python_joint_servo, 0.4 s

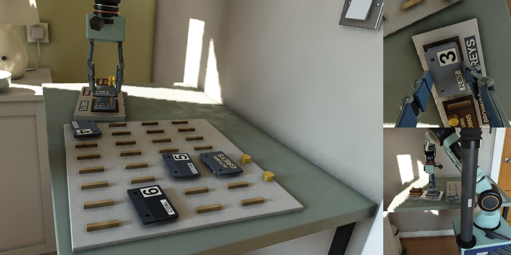R joints -74 34 -57 98 31 66 114, 443 259 81, -1 0 -100, -96 29 1, 55. Torso joints 261. Base. Camera 195 -588 319, 50 78 -37, 86 -50 11
arm.servo_j([-1.285, 0.596, -1.002, 1.709, 0.547, 1.153, 1.988])
arm.gripper.move(0.055)
torso.move(0.261)
base.move(0.000, 0.000, 0.000)

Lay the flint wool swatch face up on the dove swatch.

arm.servo_j([-1.277, 0.606, -0.990, 1.724, 0.559, 1.129, 1.978])
arm.gripper.move(0.049)
